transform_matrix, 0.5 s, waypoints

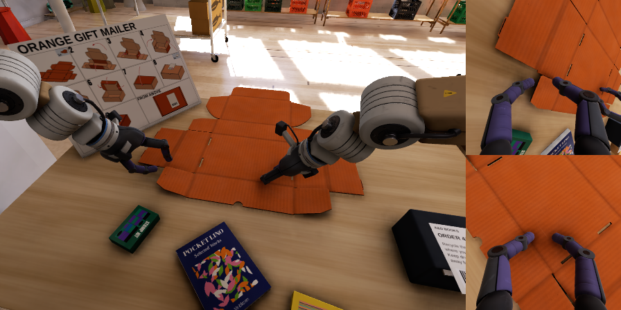R 498 -25 19, 36 41 -84, 75 -66 0, 29, tips 0 -24 146, 0 22 146. L 469 252 42, 41 -35 -84, 39 -77 51, 30, tips 0 23 146, 0 -23 146. Base. Head 9 44. Camera 111 15 445, 71 11 -69, 15 -99 0
right matrix: 0.552 0.754 0.355 0.498 0.631 -0.657 0.413 -0.025 0.544 -0.004 -0.839 0.019; gripper: 0.029; thumb: 0.000 -0.024 0.146; index: 0.000 0.022 0.146
left matrix: 0.825 0.392 0.408 0.469 0.537 -0.769 -0.347 0.252 0.177 0.505 -0.845 0.042; gripper: 0.030; thumb: 0.000 0.023 0.146; index: 0.000 -0.023 0.146
base: 0.000 0.000 0.000
head: 0.151 0.765

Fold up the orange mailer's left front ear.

right matrix: 0.557 0.754 0.348 0.496 0.640 -0.657 0.398 -0.029 0.529 0.001 -0.849 0.010; gripper: 0.035; index: 0.000 0.026 0.148
left matrix: 0.823 0.389 0.414 0.468 0.538 -0.768 -0.348 0.216 0.182 0.509 -0.841 0.053; thumb: 0.000 0.024 0.146
